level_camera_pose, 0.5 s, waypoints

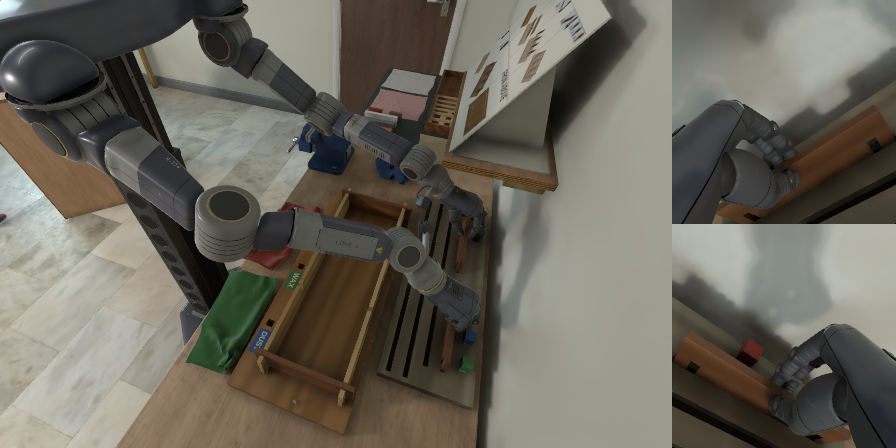R 261 652 330, 13 99 -5, 93 -14 -35, 3, tips 15 37 124, 22 56 125, 6 56 125, -10 43 56, -22 42 51. L 350 653 573, 24 97 -9, -90 26 34, 4, tips 15 -39 124, 23 -57 125, 6 -57 125, -10 -43 56, -22 -42 51. Base. Camera 720, 1 74 68, 100 -1 0
R565663332513599495593486465003t500500500i500500500m500500500r500500500l500500500 L588663393524597491410526534004t500500500i500500500m500500500r500500500l500500500 B500500500

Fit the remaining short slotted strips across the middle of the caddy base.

R529639339509600500600491503000t503527488i498486494m499487493r500499500l501500500 L550639395510599491427514567000t504473488i498514494m499515492r500501500
